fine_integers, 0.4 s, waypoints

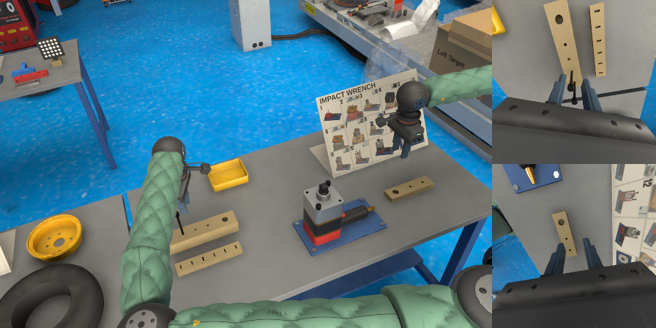R 612 -194 171, 0 0 -100, 98 -19 0, 34. L 805 490 183, 0 -1 -100, -81 59 -1, 29. Camera 3 675 1035, 66 -33 -67, -52 -85 -9
61159,-19400,17087,-24227,-19993,28,3362,80494,49020,18275,-14225,28001,-115,2942

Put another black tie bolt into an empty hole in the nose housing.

61154,-19408,17089,-24226,-19991,24,3362,82570,51840,17690,-16640,26624,-138,2942
